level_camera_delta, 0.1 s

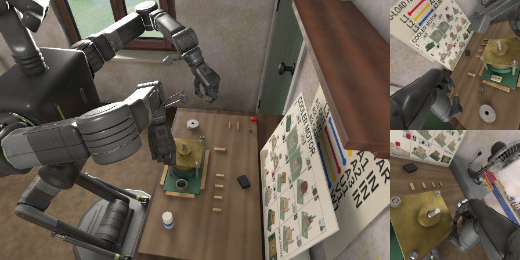R -111 638 506, -11 99 -5, 39 0 -92, 3, tips 18 34 106, 19 58 108, 7 45 63, -10 42 56, -22 41 51. L 20 580 742, 0 100 0, -73 0 69, 9, tips 17 -30 106, 18 -64 108, 6 -43 74, -10 -40 66, -22 -39 60. Base. Camera 744, -2 70 71, 100 3 0

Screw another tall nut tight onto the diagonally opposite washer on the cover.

R501500501500548501497t501506497i501492495m500500500r500500500l500500500 L500500500500500500501t500500500i500499501m500500499r500500500l501500500 B500500500
